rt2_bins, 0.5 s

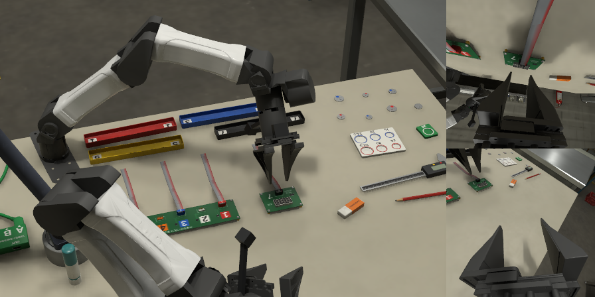R 297 -328 118, 85 32 -42, 50 -76 43, 75. L 451 -60 51, -15 -65 -74, 98 -21 -1, 34. Camera -168 -1044 1149, 33 67 -66, 89 -45 -1

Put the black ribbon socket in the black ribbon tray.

0 128 128 128 128 128 128 0 128 125 108 128 129 129 139
